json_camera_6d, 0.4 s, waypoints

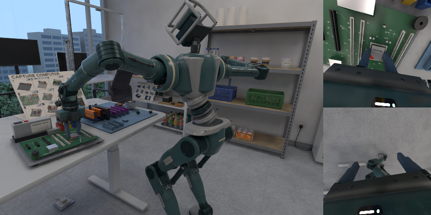R 469 -164 1478, -4 96 28, 91 15 -38, 110. L -412 121 871, -3 96 28, 67 -19 72, 36. Base. Camera 413, 3 -96 -28
{"right": {"position": [0.469, -0.164, 1.478], "rotation": [0.404, -0.245, 0.881, 0.914, 0.150, -0.377], "gripper": 0.110}, "left": {"position": [-0.412, 0.121, 0.871], "rotation": [-0.742, -0.207, 0.638, 0.670, -0.187, 0.719], "gripper": 0.036}, "base": [0.000, 0.000, 0.000]}

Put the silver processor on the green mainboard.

{"right": {"position": [0.469, -0.164, 1.478], "rotation": [0.404, -0.245, 0.881, 0.914, 0.150, -0.377], "gripper": 0.110}, "left": {"position": [-0.412, 0.121, 0.871], "rotation": [-0.741, -0.207, 0.638, 0.670, -0.186, 0.718], "gripper": 0.046}, "base": [0.000, 0.000, 0.000]}
